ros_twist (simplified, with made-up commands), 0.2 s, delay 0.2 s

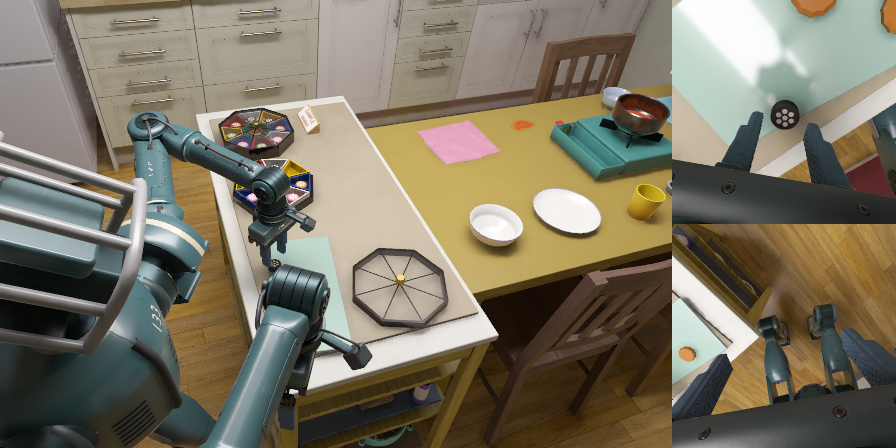R 352 21 254, 0 0 -100, 0 -100 0, 110. L 199 420 64, 0 0 -100, -41 -91 0, 42. Base. Camera 438 -337 937, -10 71 -70, 98 18 5

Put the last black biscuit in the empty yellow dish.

right_twist: {linear: {x: 0.000, y: 0.000, z: 0.000}, angular: {x: 0.00, y: 0.00, z: 0.00}}
right_gripper: {position: 0.110}
left_twist: {linear: {x: -0.003, y: -0.003, z: -0.039}, angular: {x: 0.00, y: -0.03, z: 0.00}}
left_gripper: {position: 0.042}
cmd_vel: {linear: {x: 0.000, y: 0.000}, angular: {z: 0.00}}
